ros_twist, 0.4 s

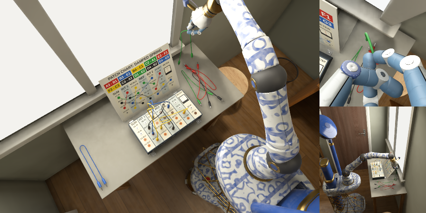R 717 -60 304, 38 16 -91, 3 -99 -16, 11, tips 0 28 102, 2 7 144, -4 -3 144. Base. Camera 263 434 995, 30 -22 -93, -58 -82 1

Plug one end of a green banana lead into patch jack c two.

twist: {linear: {x: -0.028, y: 0.000, z: 0.089}, angular: {x: -0.01, y: -0.07, z: 0.00}}
gripper: {position: 0.009}
thumb: {thumb_x: 0.000, thumb_y: 0.000, thumb_z: 0.000}
index: {index_x: 0.000, index_y: 0.000, index_z: 0.000}
middle: {middle_x: 0.000, middle_y: 0.000, middle_z: 0.000}
cmd_vel: {linear: {x: 0.000, y: 0.000}, angular: {z: 0.000}}
